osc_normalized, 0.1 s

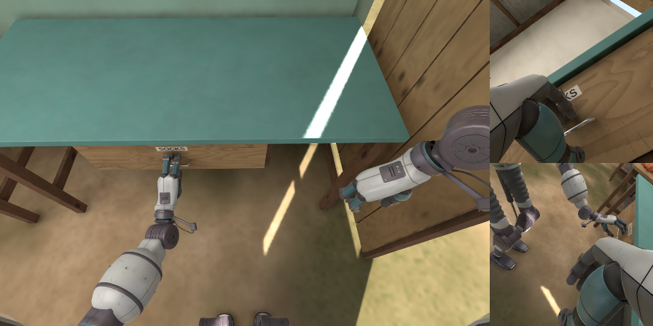R 379 -306 887, 1 -25 -97, 1 97 -25, 43, tips 21 26 153, 30 90 154, 6 90 154. L 606 253 652, 93 0 -36, -36 0 -93, 52, tips 21 -25 154, 32 -96 155, 6 -98 155. Base. Head 0 60. Camera 174 0 1440, 50 0 -87, 0 -100 0

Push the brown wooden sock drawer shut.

[0.000, 0.000, 0.000, 0.000, 0.000, 0.000, 0.28, 0.000, 0.000, 0.000, 0.000, 0.000, 0.000, 0.000, 0.000, 0.000, -0.003, -0.001, 0.003, 0.000, 0.000, 0.000, 0.09, 0.000, 0.000, 0.000, -0.002, 0.007, 0.000, 0.000, 0.010, 0.000, 0.000, 0.000, 0.000, 0.000, 0.000]
